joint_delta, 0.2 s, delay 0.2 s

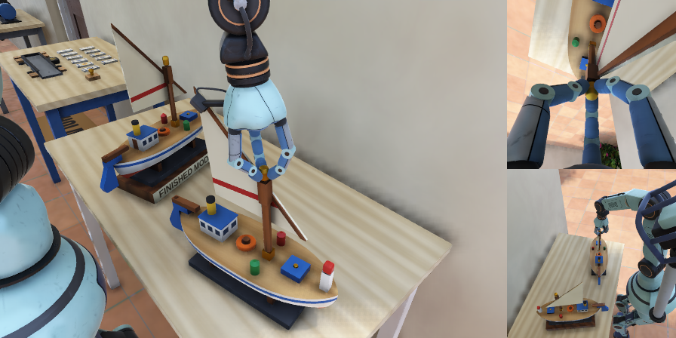R joints 34 0 119 1 48 -33, 316 -233 294, 7 -12 -99, 100 -3 7, 9, tips 0 -11 144, 10 6 144, -12 8 145. Torso joints 278. Base. Camera 6 -574 614, 53 63 -57, 76 -65 -1

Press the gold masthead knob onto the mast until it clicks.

R501494495501514499516t500525483i468481472m533481471 B500500500
